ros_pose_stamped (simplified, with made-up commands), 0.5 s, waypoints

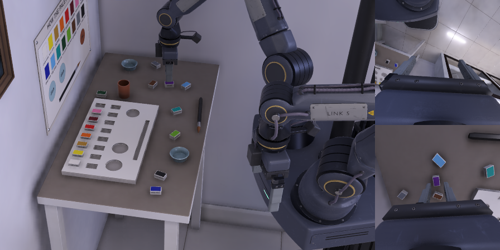R 332 -537 47, 1 0 -100, 12 99 0, 32. L 260 240 270, 0 0 -100, 0 100 0, 110. Base. Camera 644 1154 1209, -17 -76 -62, -98 20 3
right_pose: {position: {x: 0.3323, y: -0.5371, z: 0.0474}, orientation: {x: 0.061, y: 0.998, z: 0.001, w: 0.003}}
right_gripper: {position: 0.0319}
left_pose: {position: {x: 0.2601, y: 0.2402, z: 0.2700}, orientation: {x: 0.000, y: -1.000, z: -0.001, w: 0.001}}
left_gripper: {position: 0.1100}
base: {forward: 0.0000, left: 0.0000, turn_left: 0.000}

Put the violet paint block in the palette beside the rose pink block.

right_pose: {position: {x: 0.3293, y: -0.5382, z: 0.0206}, orientation: {x: 0.057, y: 0.998, z: 0.001, w: 0.002}}
left_pose: {position: {x: 0.2605, y: 0.2402, z: 0.2699}, orientation: {x: 0.000, y: -1.000, z: 0.000, w: 0.001}}
